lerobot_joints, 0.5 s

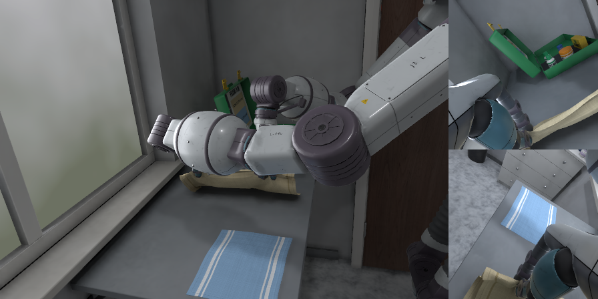R joints 44 14 -50 102 46 -91 -25, 543 95 113, 0 -25 -97, 12 96 -25, 0, tips 20 47 153, 30 61 154, 4 59 154. L joints 60 28 -52 63 100 -64 -71, 782 91 110, 4 -25 -97, -13 96 -26, 0, tips 21 -47 154, 31 -64 155, 6 -60 154. Torso joints 558. Base. Camera 355 994 560, 32 -87 -36, -95 -31 -9
{"right_j1.pos": 44.3, "right_j2.pos": 14.1, "right_j3.pos": -49.7, "right_j4.pos": 101.8, "right_j5.pos": 46.2, "right_j6.pos": -91.2, "right_j7.pos": -25.0, "right_grip.pos": 0, "right_thumb_x.pos": 19.6, "right_thumb_y.pos": 47.3, "right_thumb_z.pos": 153.5, "right_index_x.pos": 29.9, "right_index_y.pos": 61.2, "right_index_z.pos": 154.5, "right_middle_x.pos": 3.5, "right_middle_y.pos": 59.5, "right_middle_z.pos": 153.9, "left_j1.pos": 60.2, "left_j2.pos": 28.0, "left_j3.pos": -51.7, "left_j4.pos": 62.8, "left_j5.pos": 100.5, "left_j6.pos": -64.4, "left_j7.pos": -71.2, "left_grip.pos": 0, "left_thumb_x.pos": 21.5, "left_thumb_y.pos": -47.1, "left_thumb_z.pos": 153.6, "left_index_x.pos": 31.0, "left_index_y.pos": -63.7, "left_index_z.pos": 155.3, "left_middle_x.pos": 5.7, "left_middle_y.pos": -59.7, "left_middle_z.pos": 154.0, "t1.pos": 558.0, "forward.pos": 0.0, "left.pos": 0.0, "turn_left.pos": 0.0}

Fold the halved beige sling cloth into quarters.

{"right_j1.pos": 44.7, "right_j2.pos": 8.2, "right_j3.pos": -54.9, "right_j4.pos": 93.6, "right_j5.pos": 40.4, "right_j6.pos": -88.4, "right_j7.pos": -24.2, "right_grip.pos": 0, "right_thumb_x.pos": 25.7, "right_thumb_y.pos": 84.8, "right_thumb_z.pos": 136.0, "right_index_x.pos": 28.0, "right_index_y.pos": 37.3, "right_index_z.pos": 141.8, "right_middle_x.pos": 6.7, "right_middle_y.pos": 48.4, "right_middle_z.pos": 147.6, "left_j1.pos": 56.7, "left_j2.pos": 28.2, "left_j3.pos": -47.3, "left_j4.pos": 55.0, "left_j5.pos": 104.8, "left_j6.pos": -66.8, "left_j7.pos": -82.6, "left_grip.pos": 0, "left_thumb_x.pos": 26.1, "left_thumb_y.pos": -84.0, "left_thumb_z.pos": 136.8, "left_index_x.pos": 27.7, "left_index_y.pos": -36.8, "left_index_z.pos": 142.2, "left_middle_x.pos": 7.0, "left_middle_y.pos": -48.7, "left_middle_z.pos": 147.7, "t1.pos": 558.0, "forward.pos": 0.0, "left.pos": 0.0, "turn_left.pos": 0.0}
